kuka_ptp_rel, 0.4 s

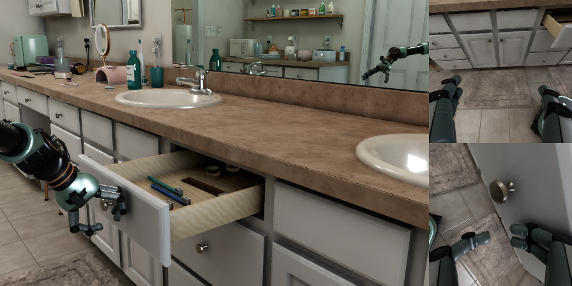R joints -39 1 101 -38 -42 90, 253 -341 10, 42 -41 -81, 30 -78 55, 29, tips 0 -24 129, 12 22 130, -12 23 131. L joints -15 38 95 82 -46 21, 473 308 160, 56 -54 -63, -74 -67 -8, 126, tips 0 75 145, 12 -74 147, -12 -74 147. Torso joints 773. Camera -545 -671 407, 96 12 -25, 12 -99 0

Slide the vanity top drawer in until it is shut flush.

R: PTP_REL {A1 5.09, A2 7.85, A3 -3.52, A4 7.13, A5 0.44, A6 -2.77}
R: GRIP(29.2)
R: SET_index({index_x 0.0, index_y 0.3, index_z 1.0})
L: PTP_REL {A1 0.06, A2 -0.05, A3 -0.05, A4 -0.05, A5 -0.05, A6 0.02}
